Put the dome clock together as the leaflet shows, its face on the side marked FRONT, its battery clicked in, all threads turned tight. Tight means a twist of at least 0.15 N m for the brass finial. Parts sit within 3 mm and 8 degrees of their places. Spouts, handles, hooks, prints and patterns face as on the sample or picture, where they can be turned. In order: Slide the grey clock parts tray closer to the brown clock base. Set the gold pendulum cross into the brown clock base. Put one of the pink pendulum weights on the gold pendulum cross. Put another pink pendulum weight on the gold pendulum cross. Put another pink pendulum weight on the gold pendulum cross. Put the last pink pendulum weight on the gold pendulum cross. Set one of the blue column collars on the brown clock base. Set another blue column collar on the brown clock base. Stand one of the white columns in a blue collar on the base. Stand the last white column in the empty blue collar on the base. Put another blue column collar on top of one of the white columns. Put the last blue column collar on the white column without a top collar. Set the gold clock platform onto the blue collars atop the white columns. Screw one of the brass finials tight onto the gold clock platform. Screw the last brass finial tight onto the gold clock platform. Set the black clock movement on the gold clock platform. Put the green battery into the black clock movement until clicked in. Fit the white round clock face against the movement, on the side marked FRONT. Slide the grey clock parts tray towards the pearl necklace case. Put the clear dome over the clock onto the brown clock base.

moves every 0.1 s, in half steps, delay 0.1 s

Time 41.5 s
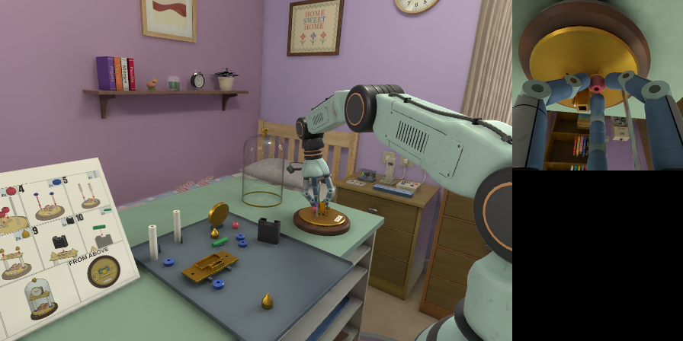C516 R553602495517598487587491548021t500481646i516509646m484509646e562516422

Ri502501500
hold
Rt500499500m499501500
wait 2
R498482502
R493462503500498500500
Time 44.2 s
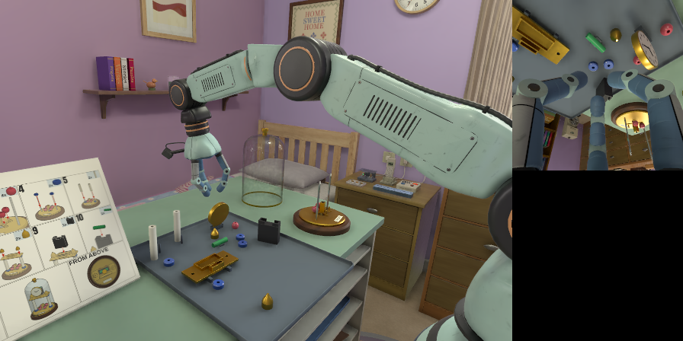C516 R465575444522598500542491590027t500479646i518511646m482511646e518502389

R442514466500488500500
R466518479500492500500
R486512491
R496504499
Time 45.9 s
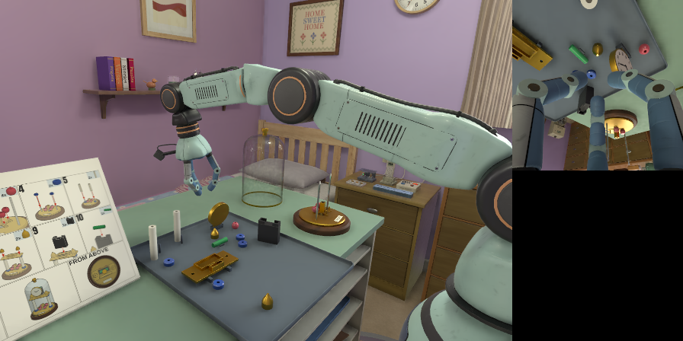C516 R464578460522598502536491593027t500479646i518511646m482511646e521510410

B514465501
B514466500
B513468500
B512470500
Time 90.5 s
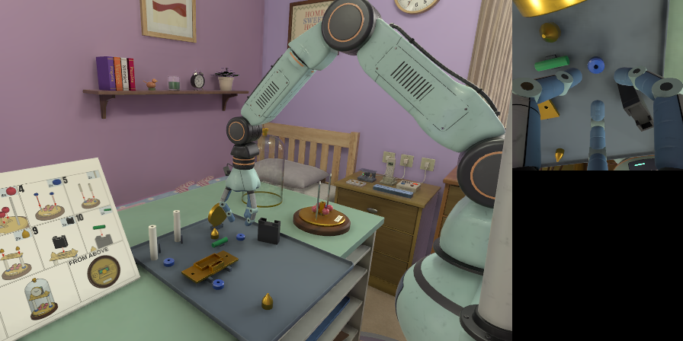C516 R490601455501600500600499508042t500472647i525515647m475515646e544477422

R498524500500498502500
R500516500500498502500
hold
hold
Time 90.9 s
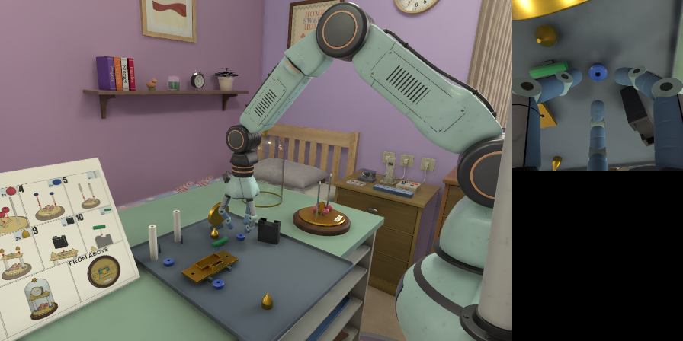C516 R490605455500600500600500510042t500472647i525515647m475515646e543479423

R500516502500500498500
R499532504
R499538504
R500532502
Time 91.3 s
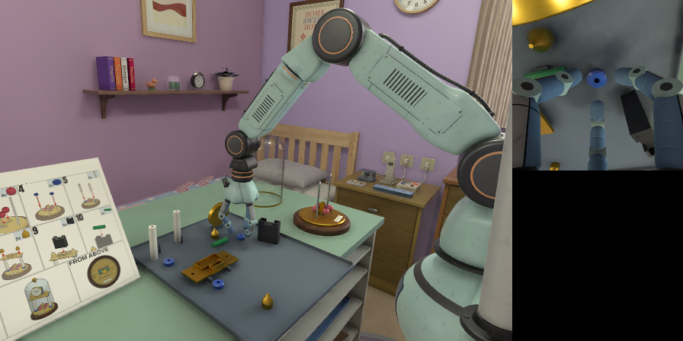C516 R490609455501600500600499510042t500472647i525515647m475515646e541482424

R500520500
R500508500
hold
Rt500506500i495497500m504498500
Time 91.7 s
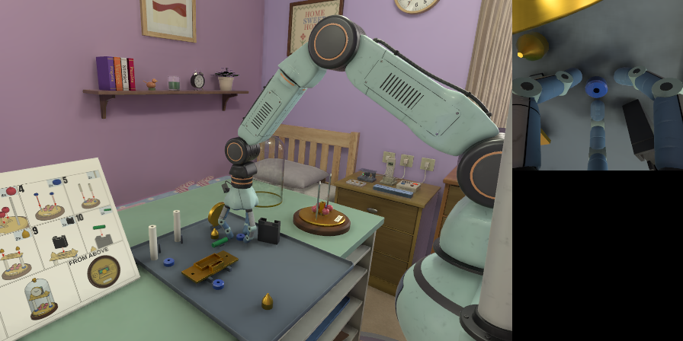C516 R490613456501600500600499510042t500472647i525515647m475515646e539485425

hold
Rt500506500m504498500
Rt500506500i495497500m504498500
Rt500506500i495497500m504498500
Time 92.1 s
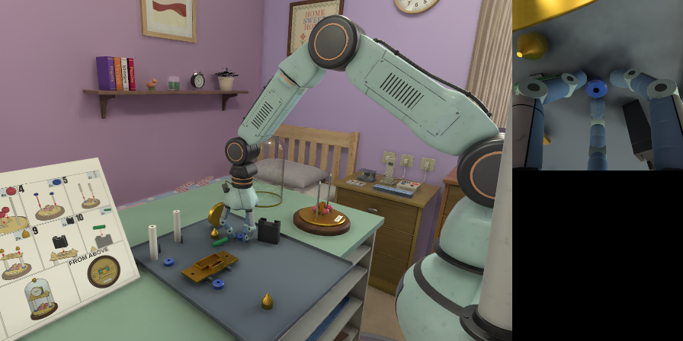C516 R490613456501600500600499510031t500478647i521512647m478513646e539485425

Rt500506500i495497500m504497500
Rt500506500i495497500m504497500
Rt500506500i495497500m504497500
Rt500503498i497498498m503498498
Rt500506496i493496495m507496496
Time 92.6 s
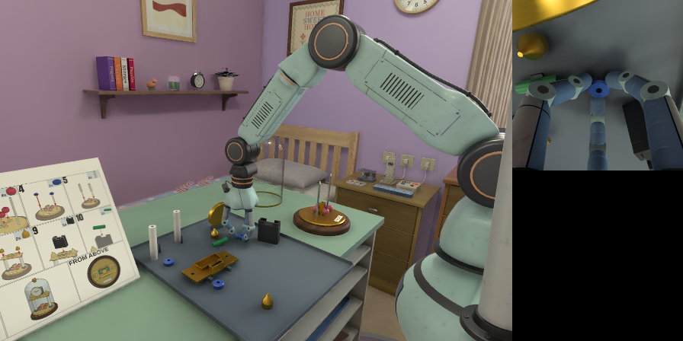C516 R490613456501600500600499510021t500484648i516509648m482511647e539484425

Rt500509495i489493493m511493494
Rm512493494
hold
hold
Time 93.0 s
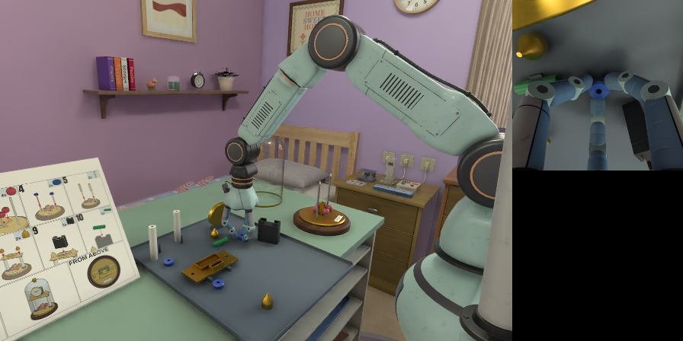C516 R490613456501600500600499510019t500485646i515509646m482510646e539485425

R500482500500498500500i489495495
R502462500
R508438502500492500500
R517422506500488500500
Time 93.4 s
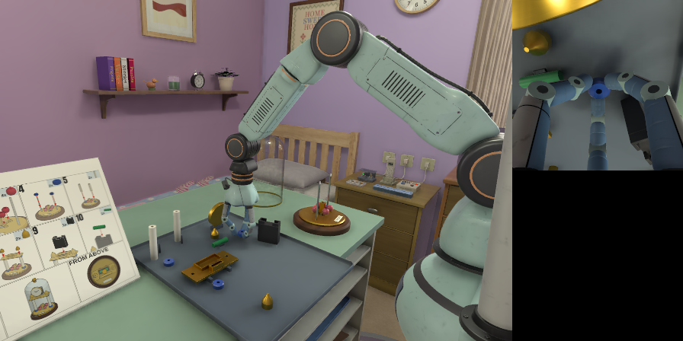C516 R490609456501600500599499511019t500485646i515509646m482510646e541482424

R536416514500484500500
R557420520498482498500
R574434526498482498500
R584448530500482500500
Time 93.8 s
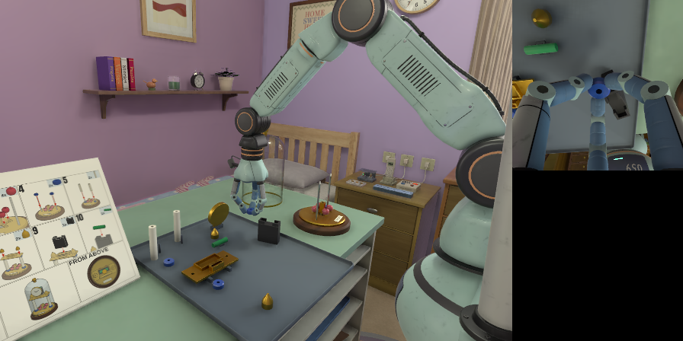C516 R498591458501600500598499522019t500485646i515509646m482510646e551470421

R591454533500482500500
R593454534500482498500
R589454533498484498500
R589450533498482498500
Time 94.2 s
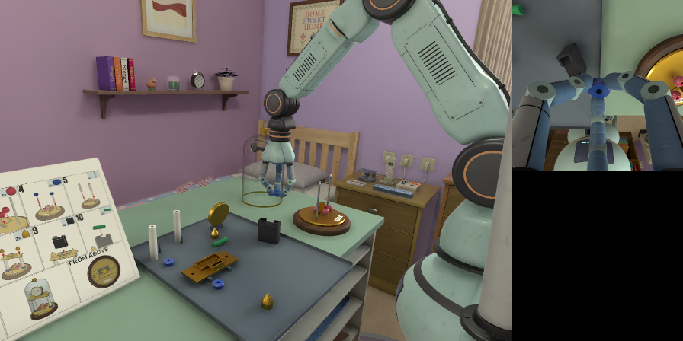C516 R517580465500600500594500535019t500485646i515509646m482510646e565460419

R585448532500482498500
R585448532500482498500
R580454529500484498500
R572462527500486500500
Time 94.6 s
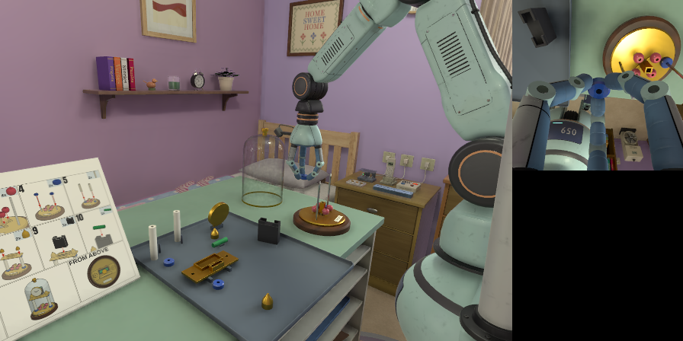C516 R539568473500600499587500549019t500485646i515509646m482510646e580453415

R553486519500490498500
R534504513500492498500
R515508507
hold
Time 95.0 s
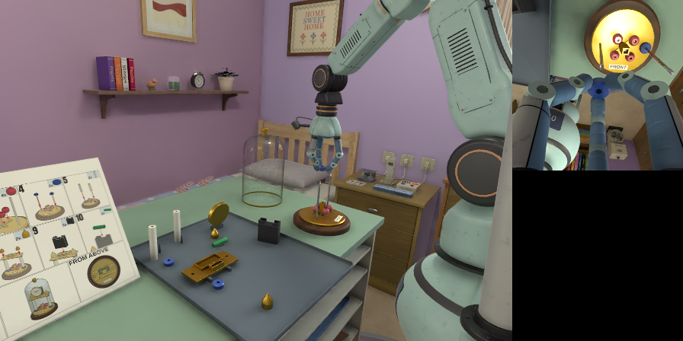C516 R549565476500600499583500555019t500485646i515509646m482510646e584452414

hold
hold
R495514503498500500500
R491528504
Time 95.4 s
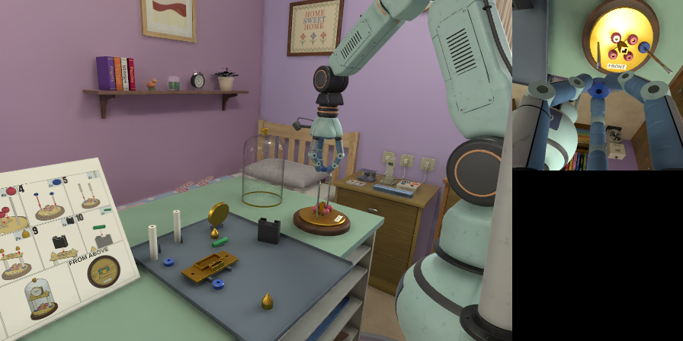C516 R549565477501600499583500555019t500485646i515509646m482510646e584452414

R491534506
R493534503
R498528502
R500522500
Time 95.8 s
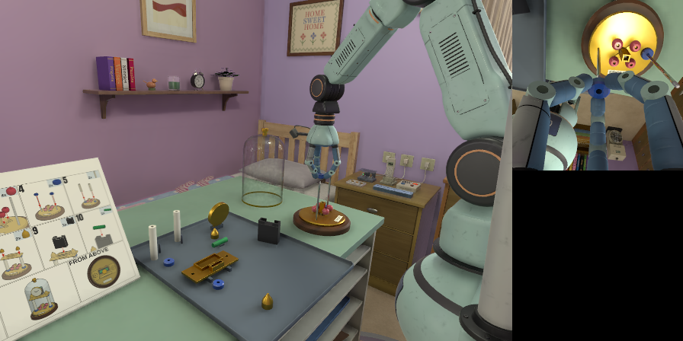C516 R548573478501600498583500555019t500485646i515509646m482510646e580455420

R500512500
R500504500i489496495
hold
hold
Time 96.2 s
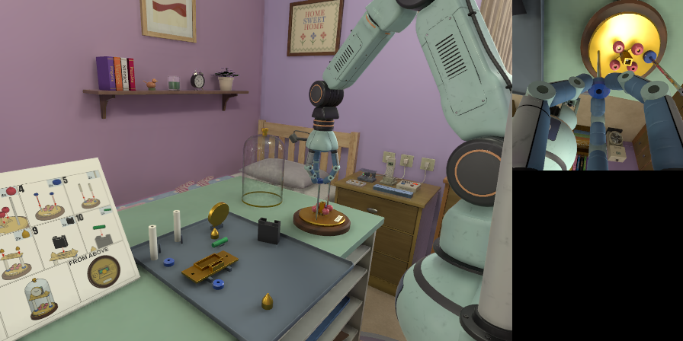C516 R548575478501600498583500555019t500485646i515509646m482510646e580455420

R500518500
R500536500
R500550500
R500558500
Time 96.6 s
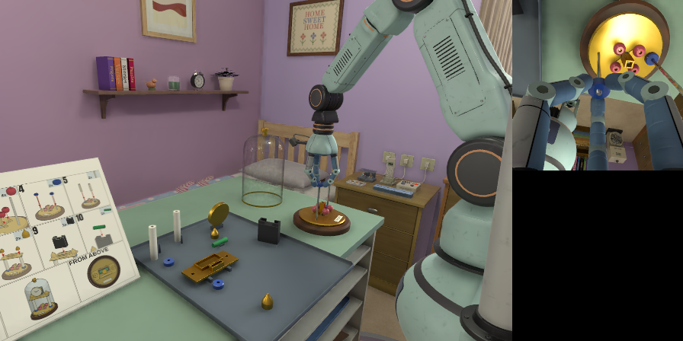C516 R548580478501600498583500555019t500485646i515509646m482510646e578458424

R500562500
R500560500
R500550500500500500500
R500540500t500506497i493496497m509495496
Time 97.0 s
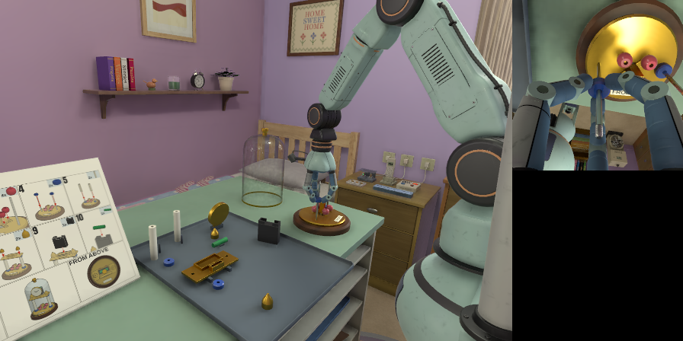C516 R548592478501600498583500555019t500485646i515509646m482510646e575462429

R500522500t500502499i497499499m503498499
Rt500499500i501501500m499500500
Rt500497500i503502500m497501500
Rt500495500i504502500m496502500
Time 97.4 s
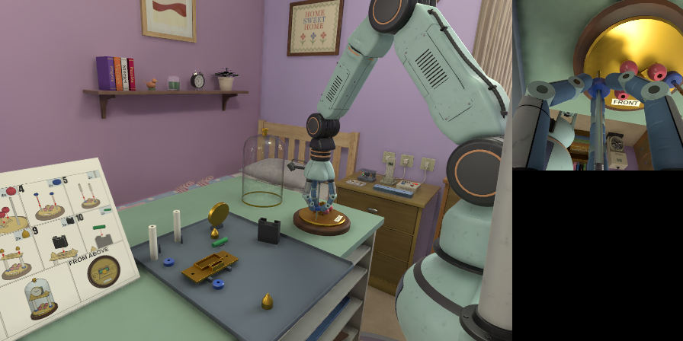C516 R548597478501600498583500555021t500484647i515510646m481511647e573465432

Rt500490500i507503500m494504500
Rt500492500i505502500m497502500
Ri503501500m501500500
Rt500499500m502499500
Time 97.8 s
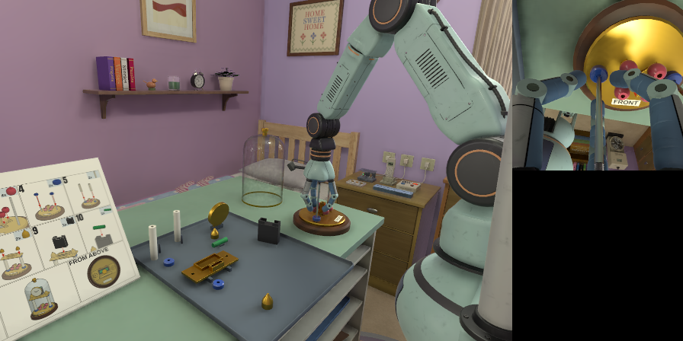C516 R548597478501600498583500555035t500476647i521513646m476514647e573465432

hold
hold
R500484500
R500462500t500499500i502501500m499501500
R502434500
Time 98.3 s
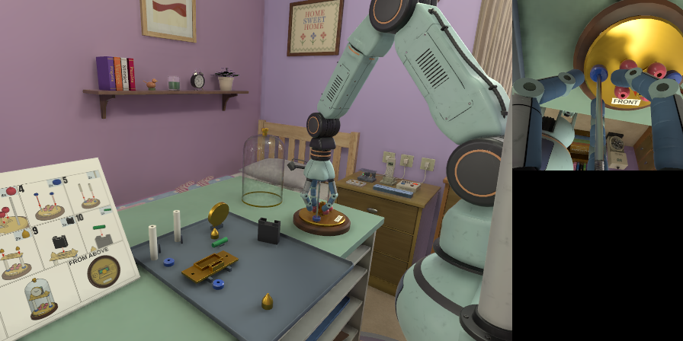C516 R548595478501600498583500555035t500474647i522513646m478513647e574463430

R500416500
R497414495t500499500m499500500
R488422491
R462444484498496500500
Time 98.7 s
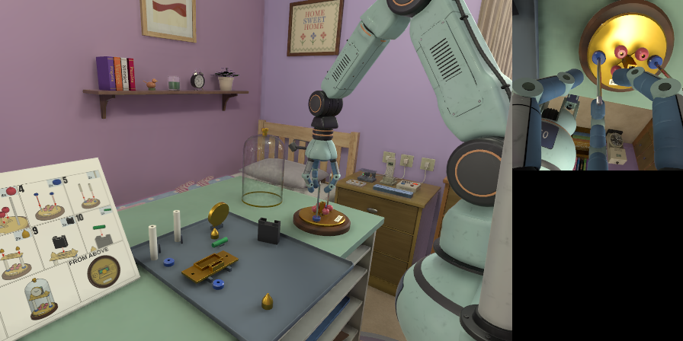C516 R547579477501600498583500555038t500473647i524514646m477514647e578457422

R435468476
R412490474500496500500
R400504471500494500500
R397514473500494502500
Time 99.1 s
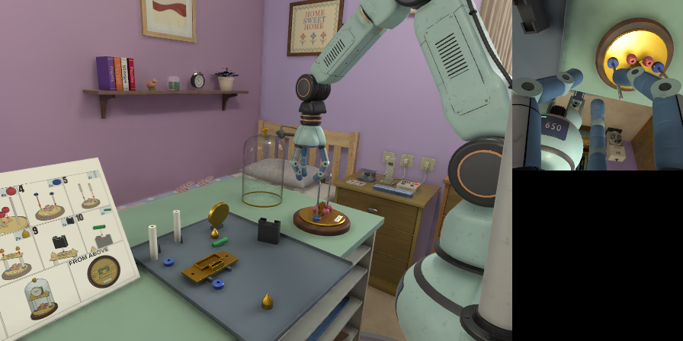C516 R535571473501600498582500557038t500473647i524514646m477513647e576455418

R395518474500494502500
R397520475500494502500
R395520474502494502500
R395516472502494502500
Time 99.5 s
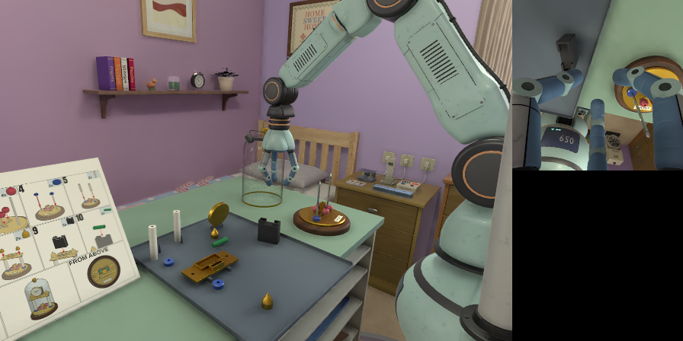C516 R509575466501600498579500562038t500473647i524514646m477513647e561463420

R395514472500494502500
R395512474500494502500
R393512474
R395510474502496502500
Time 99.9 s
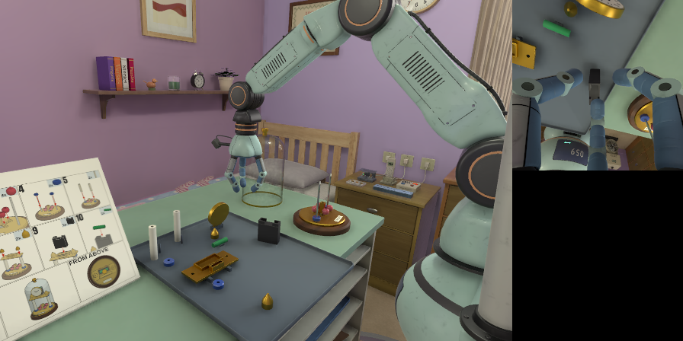C516 R488578461501600499576500565038t500473647i524514646m477513647e550470420

R395508474502494502500
R395510474500492502500
R395512474500494502500
R401518475502496502500
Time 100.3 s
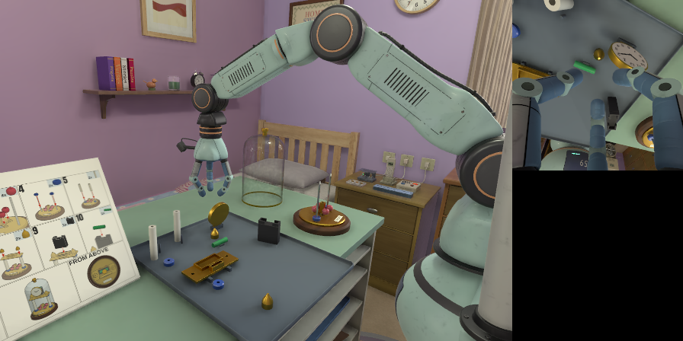C516 R462580455501600499573500568038t500473647i524514646m477513647e533488419

R415524478502496502500
R440528486500496502500
R465526493500496502500
R486516497
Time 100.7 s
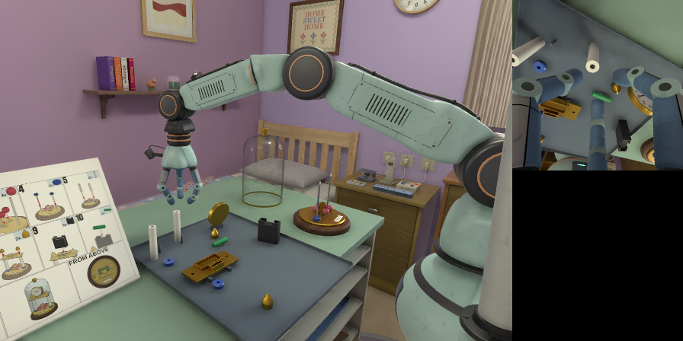C516 R447585451501600500571500570038t500473647i524514646m477513647e525502418

hold
hold
hold
R498514502
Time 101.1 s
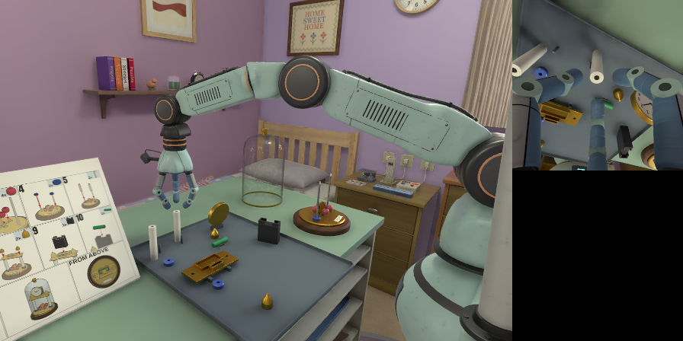C516 R445587451500600500570500571038t500473647i524514646m477513647e524504418

R498530502
R498540502500500498500
R500544500
R500544500
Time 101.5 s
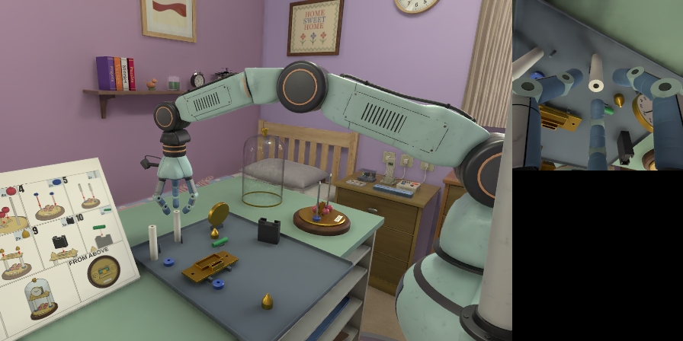C516 R445594451501600500570500571038t500473647i524514646m477513647e522509418

R500542500
R500538500
R500534500
R500520500
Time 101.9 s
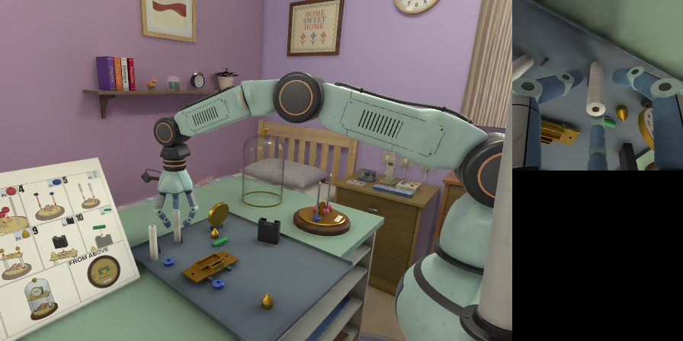C516 R445602451501600500570500571038t500473647i524514646m477513647e521512419

hold
hold
Rt500505500i496498500m505497500
hold
Rt500505500i496498500
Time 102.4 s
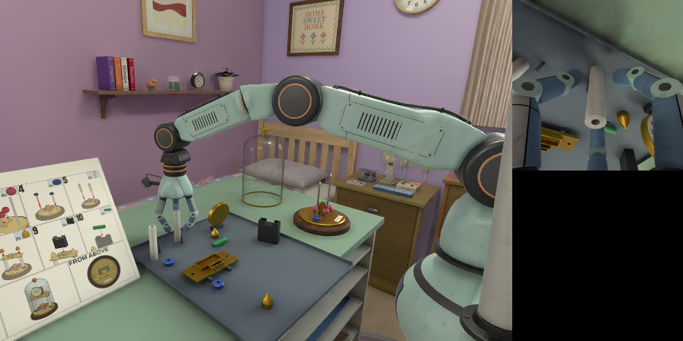C516 R445605451501600500570500571037t500474647i523514646m477513647e521513419

Rt500505500i496497500m505497500
Rt500505500i496497500m505497500
Rt500505500i496497500m505497500
Rt500505500i496498500m505497500
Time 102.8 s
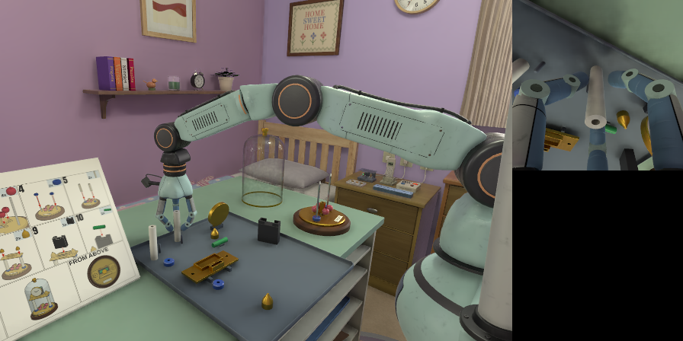C516 R445605451501600500570500571022t500482647i518510647m484509647e521513419

Rt500505500i496498500m505497500
Rt500505500i496498500m505497500
Rt500499500i496498500m500500499
Rt500503498i497498498m505497497
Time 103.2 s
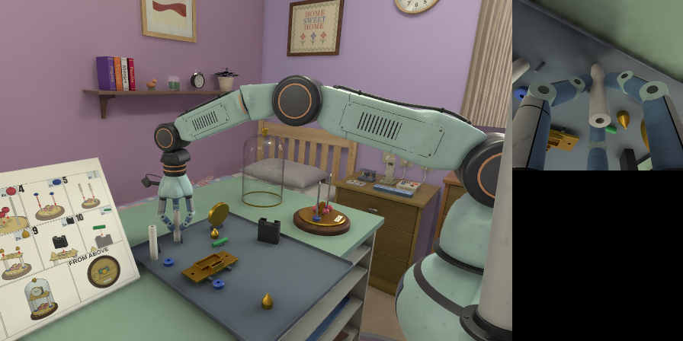C516 R445604451501600500570500571015t500485647i515508647m487507648e521513419

Rt500508496i492495495m510494494
Rt500512494i489494493m514492492
Rt500509496i491495495m511494494
hold
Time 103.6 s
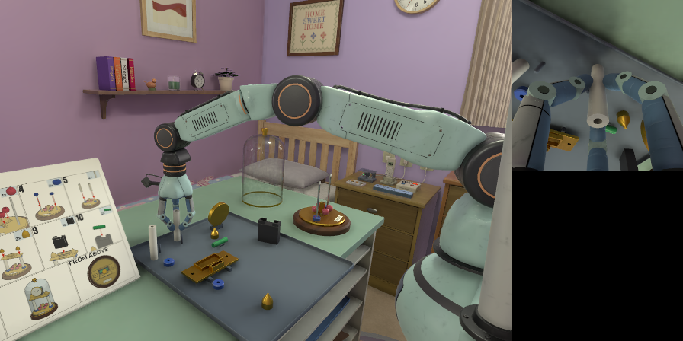C516 R445605451501600500570500571012t500486647i513508646m489507647e521513419

Ri492495496m509493495
hold
hold
R500484500
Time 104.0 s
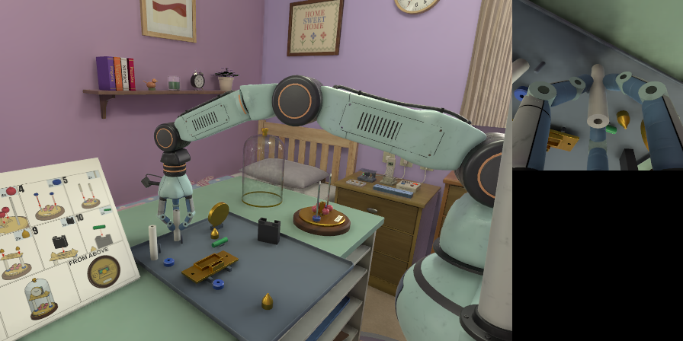C516 R445605451501600500570500571012t500486646i513508646m489507647e521513419

R502466500
R509446498
R521436498
R544434503
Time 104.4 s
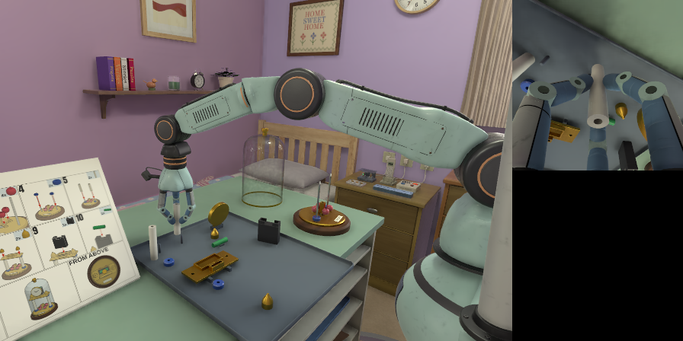C516 R446596451501600500570500571012t500486646i513508646m489507647e524505418

R569438510500502500500
R583446515
R590452519t500509496i491494495m511492494
R594460521t500510495i489493494m512491493
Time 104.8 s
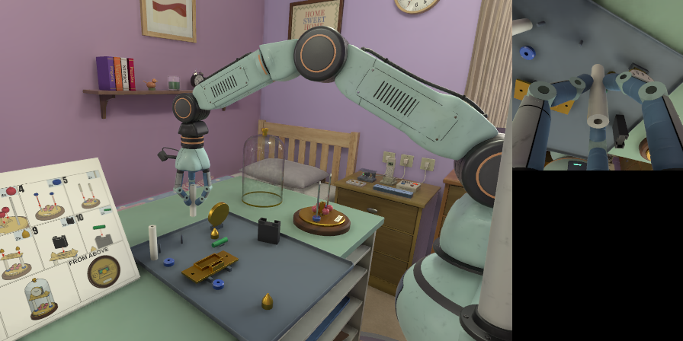C516 R462583453500600500571500570012t500486646i513508646m489507647e536484418

R593466523t500512494i488492493m513490492
R593468525
R593468525
R595470526
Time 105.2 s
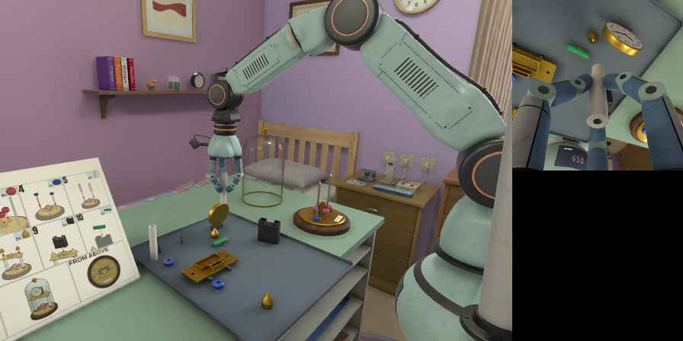C516 R480576457500600500571500570012t500486646i513507646m489507647e547472418

R595468526500502498500
R595468526
R595470526
R593470525
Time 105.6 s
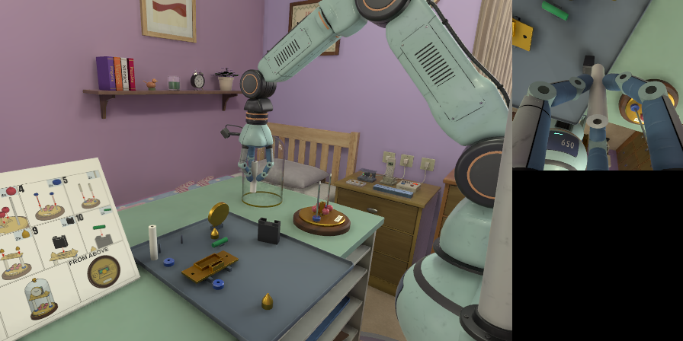C516 R501569463500600500572500570012t500486646i513507646m489507647e561462417

R594468528
R595468526
R593470525498502498500
R595470526
